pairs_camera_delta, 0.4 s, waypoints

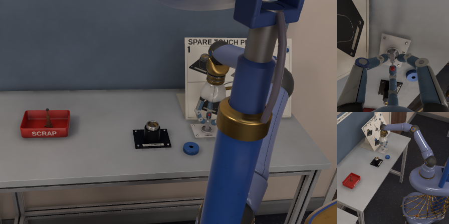R 140 24 1336, -9 84 54, -12 53 -84, 24, tips 0 -20 147, 17 10 146, -17 10 147. Camera 792, 8 -84 -54

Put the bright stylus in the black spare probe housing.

position x=-1 y=+8 z=+6 rotation rx=+0.2 ry=+0.0 rz=+0.0 grip=+1 thumb thumb_x=+0 thumb_y=+0 thumb_z=+0 index index_x=+0 index_y=+0 index_z=+0 middle middle_x=+0 middle_y=+0 middle_z=+0
